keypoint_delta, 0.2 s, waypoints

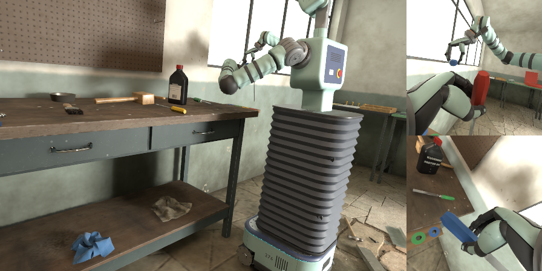R 292 -72 1885, 0 100 0, -94 0 34, 20, tips 12 20 105, 19 52 105, 3 52 105. L 306 -5 1683, 90 42 14, -2 35 -94, 19, tips 12 -22 104, 17 -53 105, 3 -54 105. Base. Camera 1085, 2 23 97, 100 -9 0

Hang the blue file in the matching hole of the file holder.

R500500500486500505514499495t502520495i498488496m500493497 L499521499501496515500506487t501481494i500511496m500509496 B500500500
